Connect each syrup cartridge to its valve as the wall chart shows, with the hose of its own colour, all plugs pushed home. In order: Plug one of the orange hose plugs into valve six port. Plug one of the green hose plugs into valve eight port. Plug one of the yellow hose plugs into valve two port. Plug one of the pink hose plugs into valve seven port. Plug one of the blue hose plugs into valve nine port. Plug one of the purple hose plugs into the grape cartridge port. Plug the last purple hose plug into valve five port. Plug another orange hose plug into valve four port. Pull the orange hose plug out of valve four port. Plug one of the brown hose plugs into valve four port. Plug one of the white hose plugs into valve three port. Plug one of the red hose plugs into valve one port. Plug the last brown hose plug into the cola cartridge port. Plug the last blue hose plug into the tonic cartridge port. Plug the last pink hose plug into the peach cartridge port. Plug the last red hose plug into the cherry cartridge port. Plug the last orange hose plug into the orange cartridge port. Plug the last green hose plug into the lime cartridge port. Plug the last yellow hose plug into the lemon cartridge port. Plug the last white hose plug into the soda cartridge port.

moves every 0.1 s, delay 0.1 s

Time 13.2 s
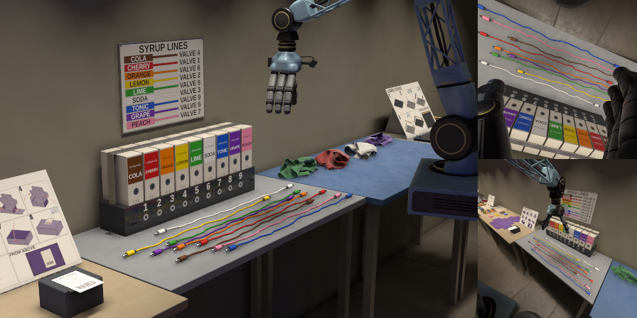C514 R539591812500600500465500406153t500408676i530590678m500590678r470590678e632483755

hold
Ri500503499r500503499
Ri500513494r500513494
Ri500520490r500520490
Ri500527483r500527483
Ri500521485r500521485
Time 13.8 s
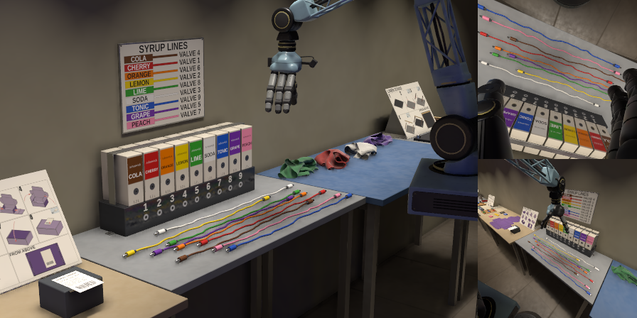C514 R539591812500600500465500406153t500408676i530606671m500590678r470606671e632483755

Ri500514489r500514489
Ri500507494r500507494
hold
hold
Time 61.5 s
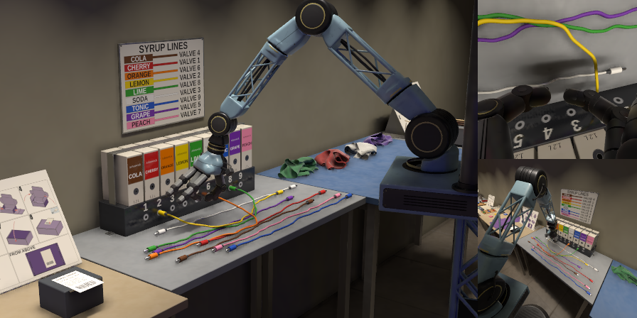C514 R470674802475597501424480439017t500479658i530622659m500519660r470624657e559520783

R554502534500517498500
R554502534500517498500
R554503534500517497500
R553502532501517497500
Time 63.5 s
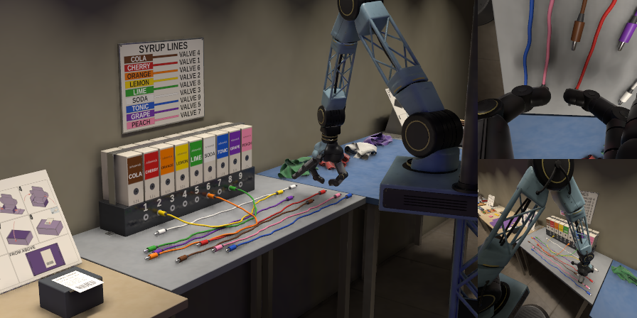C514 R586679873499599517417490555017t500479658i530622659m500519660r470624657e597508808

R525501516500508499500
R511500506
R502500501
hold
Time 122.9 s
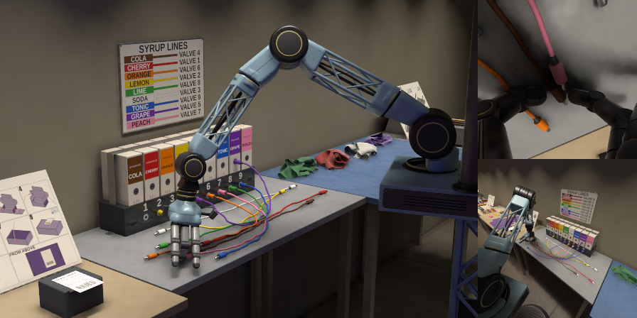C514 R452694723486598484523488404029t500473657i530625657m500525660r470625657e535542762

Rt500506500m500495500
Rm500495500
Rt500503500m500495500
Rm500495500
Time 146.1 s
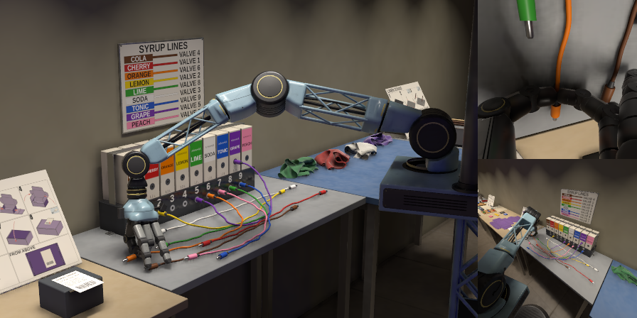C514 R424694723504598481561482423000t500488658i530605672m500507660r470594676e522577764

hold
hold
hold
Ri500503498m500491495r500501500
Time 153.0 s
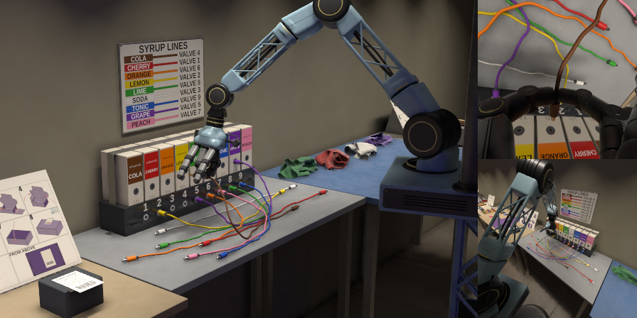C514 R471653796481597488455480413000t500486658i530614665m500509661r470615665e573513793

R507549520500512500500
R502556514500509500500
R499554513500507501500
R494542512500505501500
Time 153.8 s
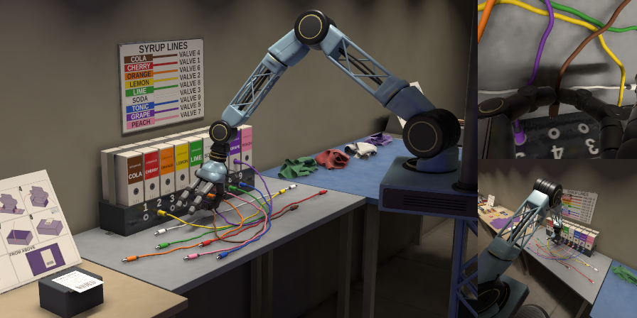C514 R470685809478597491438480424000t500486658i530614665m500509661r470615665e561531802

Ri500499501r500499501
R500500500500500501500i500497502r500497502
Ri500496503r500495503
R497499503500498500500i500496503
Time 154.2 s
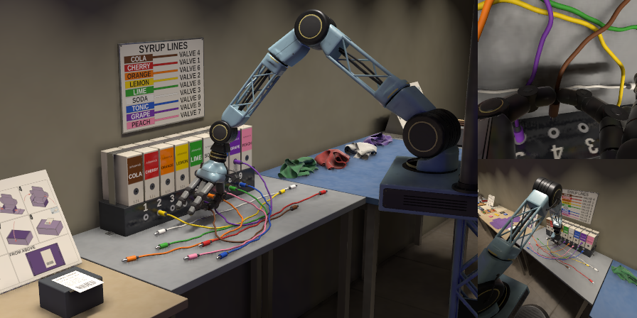C514 R470684809477597492438479424000t500486658i530613666m500509661r470613666e561531802

R489498509499496499500i500497502r500497502
R483498515499495499500i500497501
R482498518499494499500i500498501
R486498512499495499500r500499501
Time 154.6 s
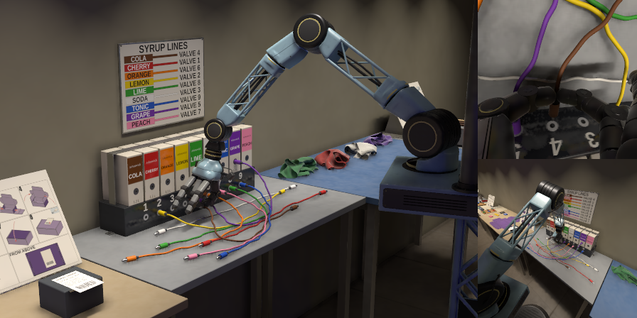C514 R465684814479597490442479421000t500486659i530608669m500509661r470609669e560534805

hold
hold
R500499500
hold
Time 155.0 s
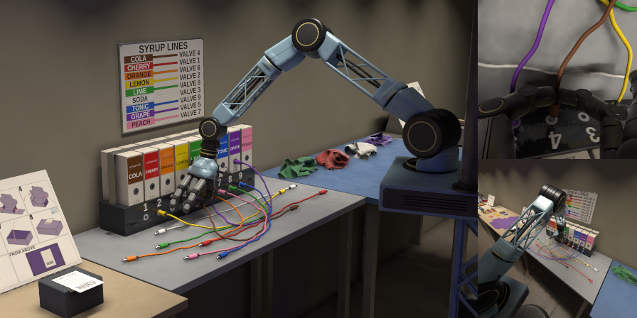C514 R463683816480597488445479419000t500486658i530608669m500509661r470608669e559538807

R499501502
R497503503
R495504503
R495505502
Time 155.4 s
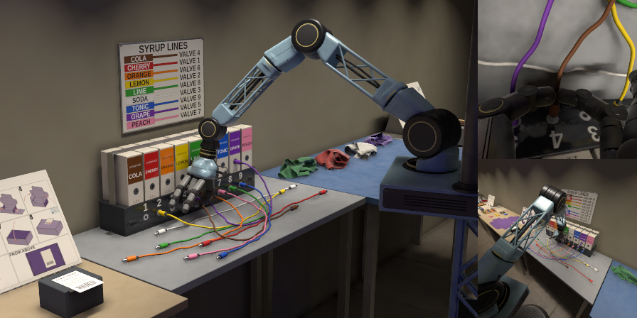C514 R462684817480597488445479419000t500486658i530608669m500509661r470608669e559538808

R496503502501502502500
R496501504503504504500
R496499504503504505500i500501499r500501499
R497499502502503503500i500503498r500502498
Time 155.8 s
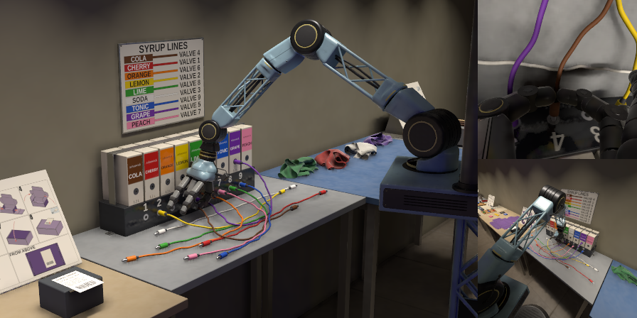C514 R461686817477597491443479421000t500486659i530608669m500509661r470608669e558539807

Rm500492496
Rt500505497i500501499m500491495
hold
R499498502t500506496i500499501m500490494r500499501
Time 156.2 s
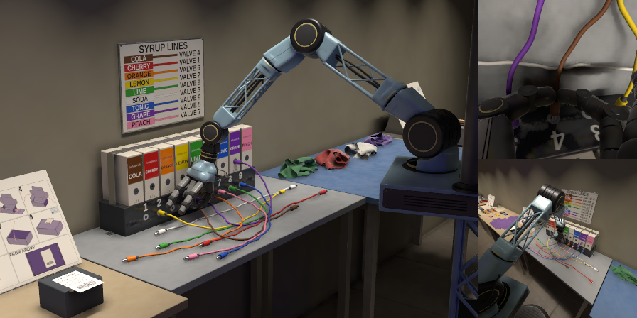C514 R460686817475597492442479421000t500485659i530610668m500509661r470610668e558538806

R499496502t500507496i500499501m500489494
Ri500497502m500488493r500497502
hold
R498498503t500508495i500496502m500487492r500497502
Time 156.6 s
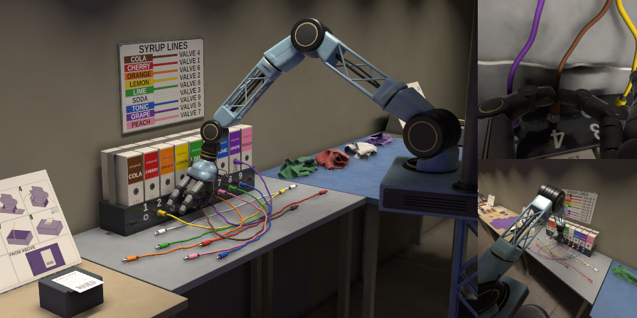C514 R460685817475597492442479421000t500486659i530608669m500509661r470608669e558537806

Rt500509495i500496502m500486492r500497502
Rt500509494i500496502m500485491r500496502
R497498503t500510494i500499501r500498501
R495497505i500501500m500484490r500501500
R493497507t500511493i500502499m500483489r500502499
R492497508m500482489
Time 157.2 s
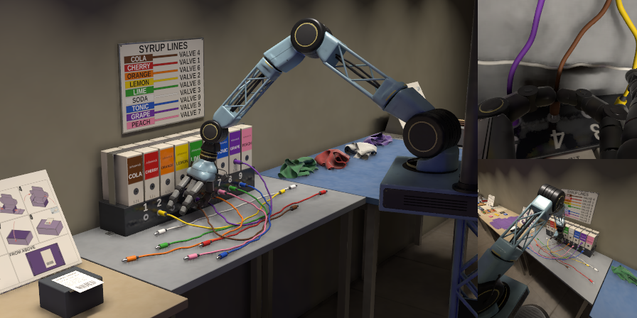C514 R460685817476597492442479421000t500486659i530605671m500509661r470605671e558538806

R491496508m500482488
R491496508t500512492m500481487
R491495508
R490495509t500513492i500499501m500479486r500499501
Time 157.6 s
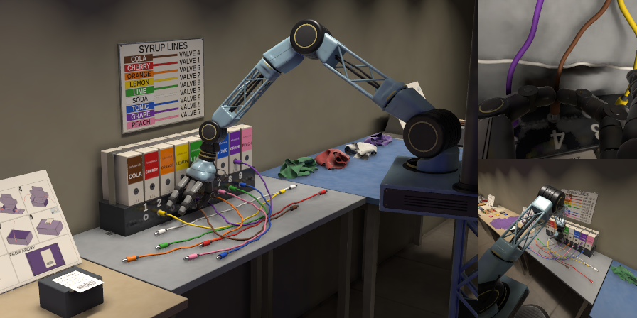C514 R460685818476597492442479422000t500486659i530606670m500509661r470606671e558539806

hold
R489494509t500514491i500498501m500478485r500498501
hold
Rt500515490i500497501m500477483r500498501
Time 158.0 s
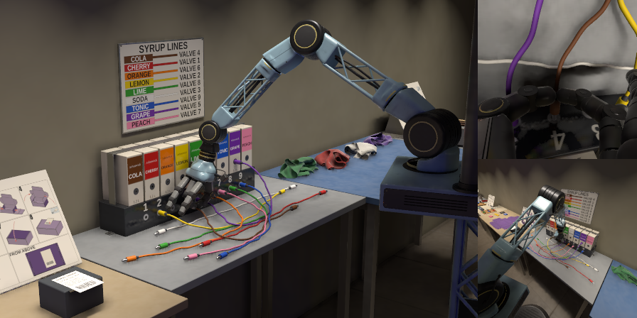C514 R460686818476597492441479422000t500486659i530605671m500508662r470605671e557539806

hold
Rt500516489i500498501m500475482r500498501
hold
Rt500517489i500498502m500474481r500497501
Rt500518488i500498502m500473480r500497501
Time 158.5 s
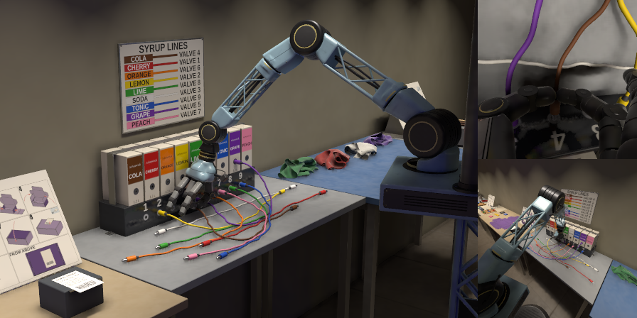C514 R460686818476597492441479422000t500486659i530602672m500508662r470602673e557539806

R500499501501500501500i500496502m500473479r500497502
R501495500501500502500t500517489i500496502m500475481r500497502
R504494498t500516490i500496501m500476483r500496502
R508495494t500514491i500497501m500479485r500496502
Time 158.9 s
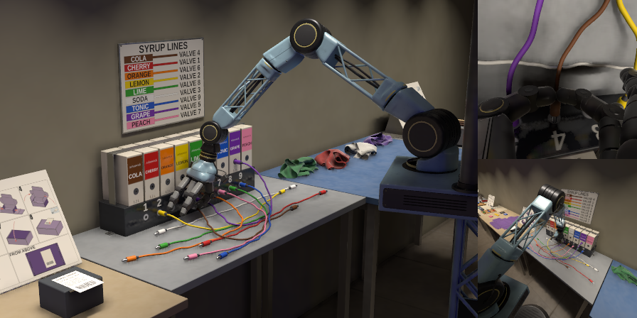C514 R460685818475597493441479422000t500486659i530598675m500508662r470599675e558538806

R515497489500500499500
R520495485499502498500t500513492i500499501m500479486
R518493487499503498500m500480486
R509496493
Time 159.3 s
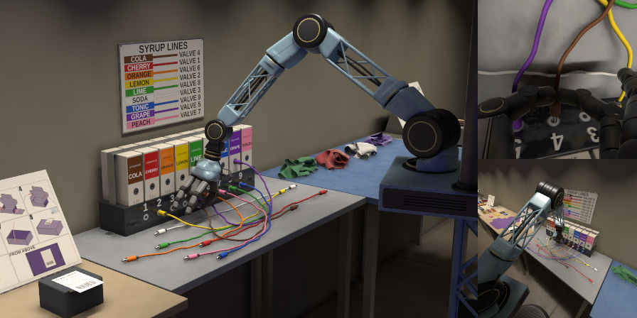C514 R465683814475597493440479422000t500486659i530595676m500508662r470595676e560533804

hold
hold
hold
R501499500
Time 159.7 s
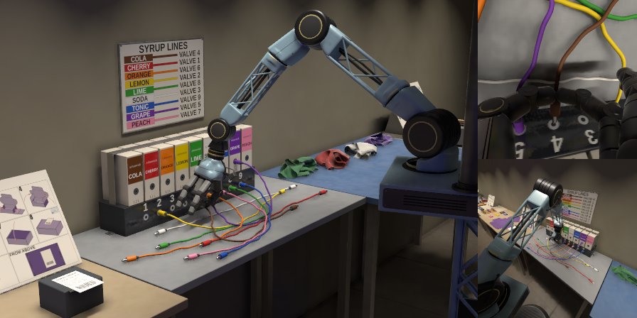C514 R468683812476597493439479424000t500486659i530595676m500508662r470595676e561531802

R498500502499500499500
R492502507497498496500
R487504511495497494500
R484505513494497493500
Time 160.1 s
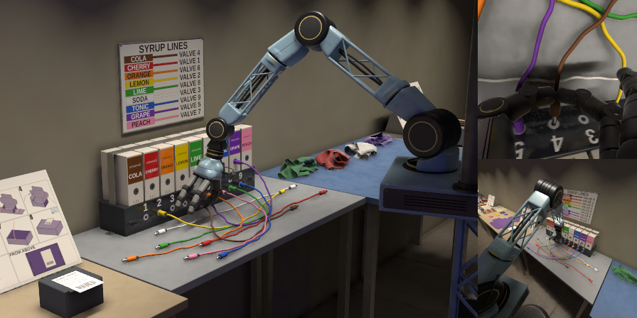C514 R466683813479597491439479423000t500486659i530595676m500508662r470595676e560533804

R486503510495497494500
R493502505
hold
hold
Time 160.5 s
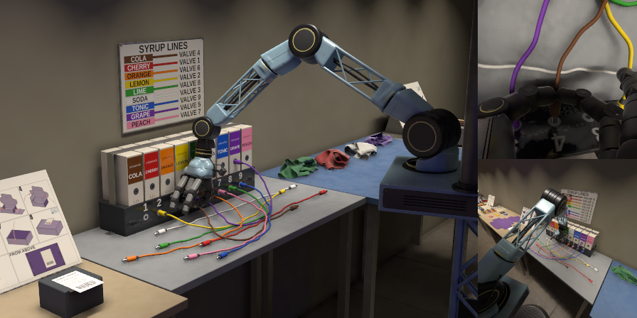C514 R461684817487598483441479422000t500486659i530595676m500508662r470595676e557543809

hold
R497503501
R494505502
R493506502
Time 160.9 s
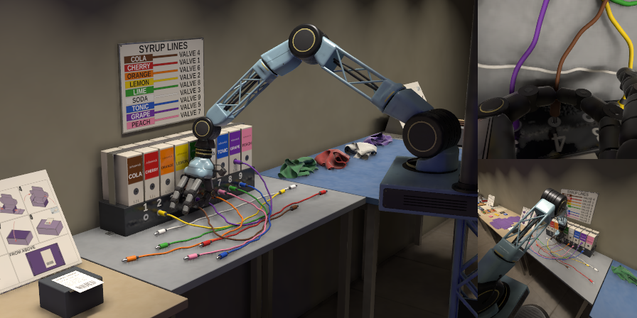C514 R461685817487598484440479422000t500486659i530595676m500508662r470595676e557543809

R495504502
R497500502502500503500
R499498502505501506500
R499496502506501508500
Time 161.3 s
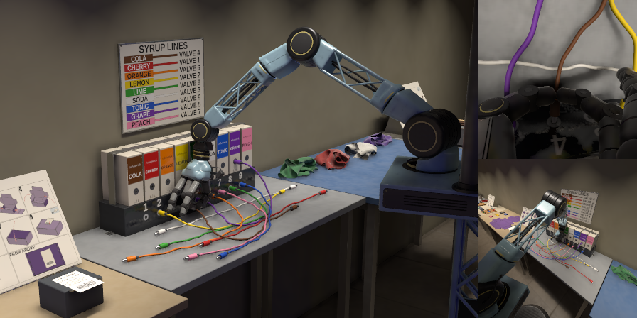C514 R459687818485598485441479422000t500486659i530595676m500508662r470595676e555545809

R499494503506500508500
R499495503504500505500
hold
hold
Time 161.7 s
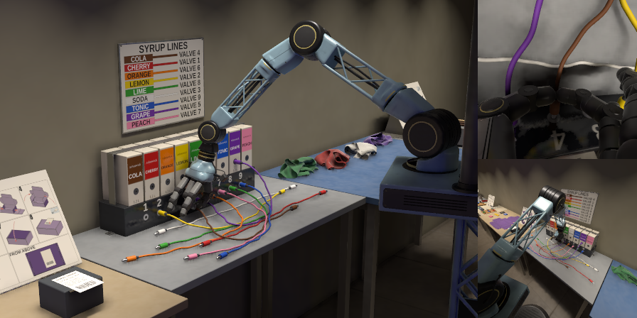C514 R459686818476597492442479421000t500486660i530595676m500508662r470595676e557539806

hold
R499495503
R499493503
hold
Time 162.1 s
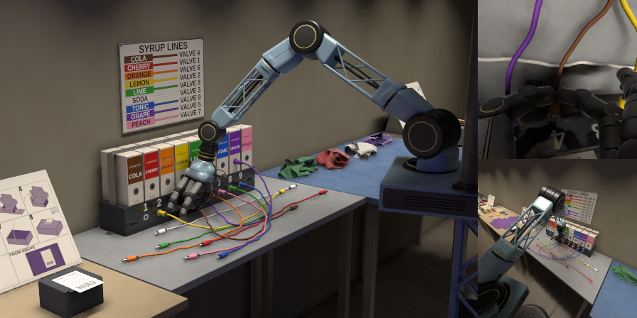C514 R459686818476597492442479421000t500486660i530595676m500508662r470595676e557539806

R499496503
hold
R499497502
Rt500516490i500501499m500477484r500501499
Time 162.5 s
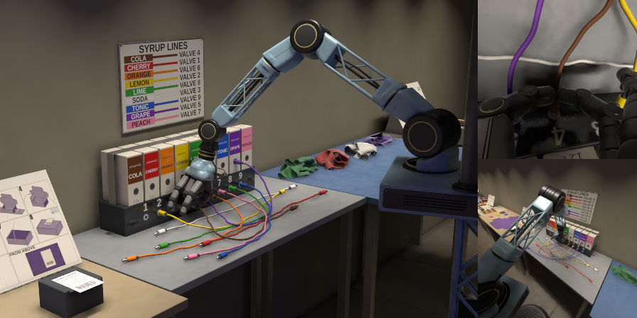C514 R459685819476597492442479421000t500486660i530595676m500508662r470595676e558539806

R497497503t500520486m500471477
R494497505m500470476
R493497507t500521485m500469476
R494497506i500499501r500499501
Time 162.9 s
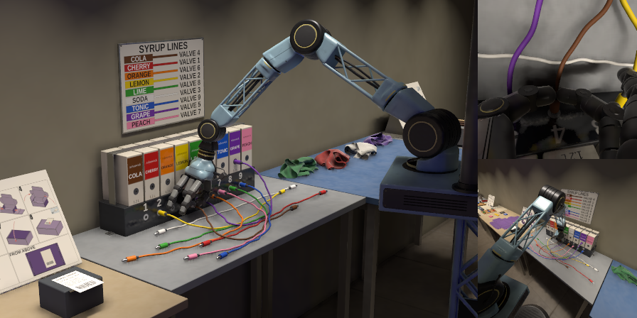C514 R458684819477597492442479421000t500486660i530595676m500509662r470595676e558539807

R493496506
R492497507
R491497508501500502500
R493497507
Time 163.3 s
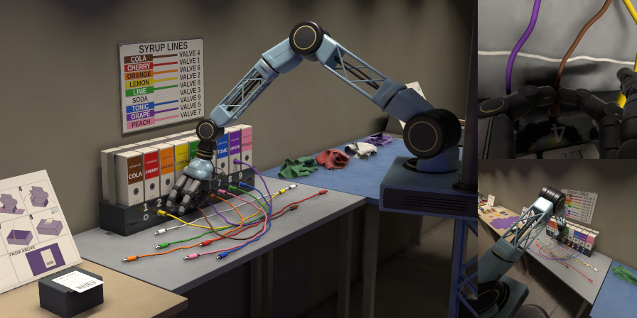C514 R457684820477597492442479421000t500486660i530595676m500509663r470595676e557540807

R492496507
R491496508
R490496508
R490496509
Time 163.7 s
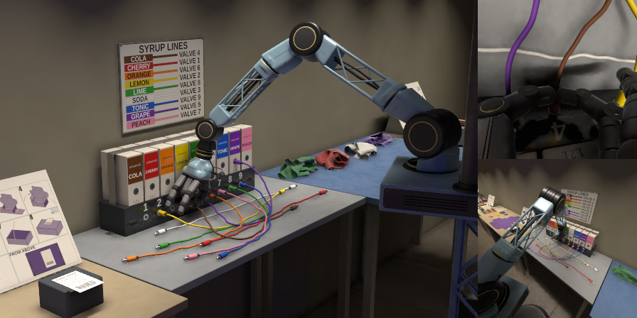C514 R457685820477597492442479421000t500486660i530594677m500509662r470595677e557541807

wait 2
R499499501501500501500t500519486i500503498m500472478r500503498
R499497502t500509492i500515492m500486488r500506497
R499497502501500501500t500498497i500524486m500503496r500518490
Rt500494498i500521486m500510498r500526483
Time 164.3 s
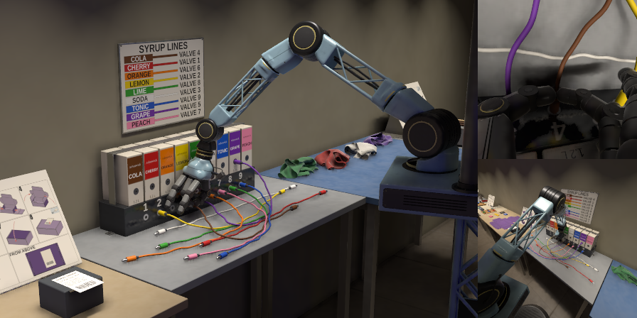C514 R457684820477597492442480421000t500486660i530599674m500509662r470597675e557540807

Rt500493499i500514489m500511499r500523484
Rt500493499i500505495
Ri500504497m500503500
Rt500495500
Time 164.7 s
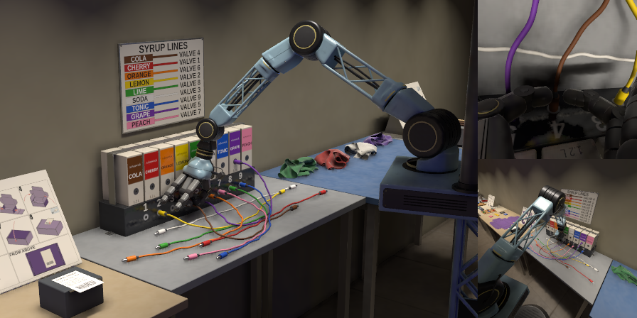C514 R457684820476597493442479421015t500481657i530617664m500519660r470624658e557539807

Rt500500501m500499500
R503492498t500501501i500505496
R507478495i500505496
R511460491i500504496
